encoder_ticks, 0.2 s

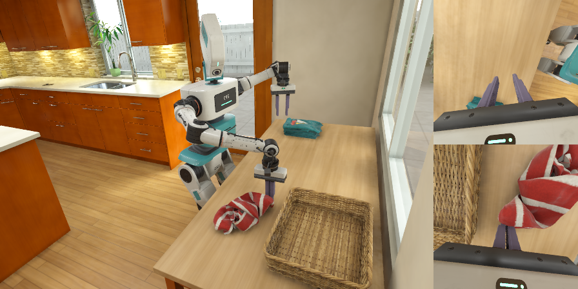R joints 90 40 -105 74 94 -75 113, 553 -282 820, 1 0 -100, -98 -18 -1, 3. L joints 115 54 -92 117 -69 100 5, 375 226 1042, 0 0 -100, -85 -52 0, 40. Torso joints 335. Base. Camera 983 -1164 1558, -57 71 -42, 80 59 -8
3070,2505,853,2894,3115,1193,3338,3,3355,2668,1006,3374,1268,3185,2106,40,335,0,0,2048

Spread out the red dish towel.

3087,2507,862,2911,3120,1170,3352,6,3355,2668,1006,3374,1268,3185,2106,40,335,0,0,2048
